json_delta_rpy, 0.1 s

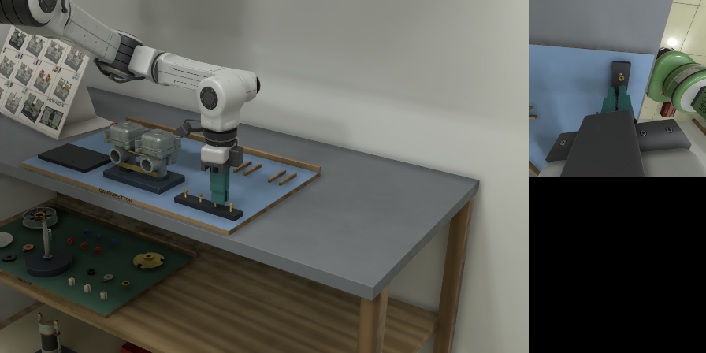R 582 -259 48, 0 0 -100, -97 -25 0, 8. Base. Camera -581 -1080 705, 78 48 -39, 53 -85 2

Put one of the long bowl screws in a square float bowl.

{"arm": {"position": {"x": 0.2, "y": 0.0, "z": 6.6}, "grip": 0.00}}
